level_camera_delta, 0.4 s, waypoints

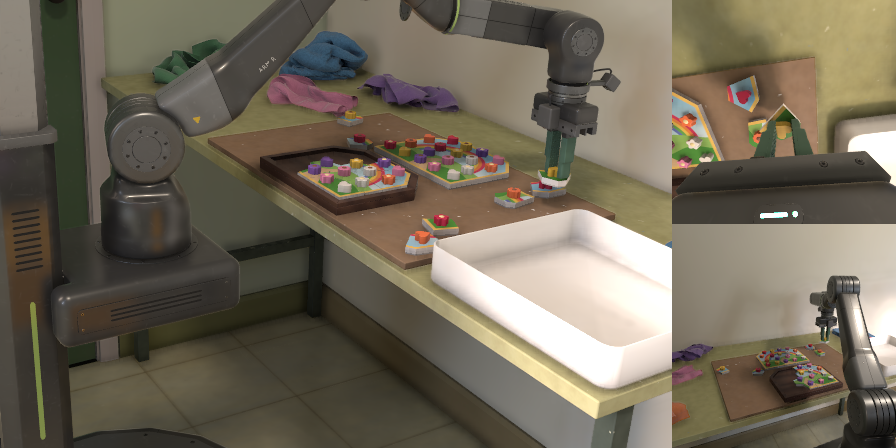R 400 545 1611, 0 100 0, 49 0 -87, 21. Base. Camera 632, 2 38 92, 100 -4 0

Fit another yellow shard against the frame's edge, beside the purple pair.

R392489527500431500491 B500500501
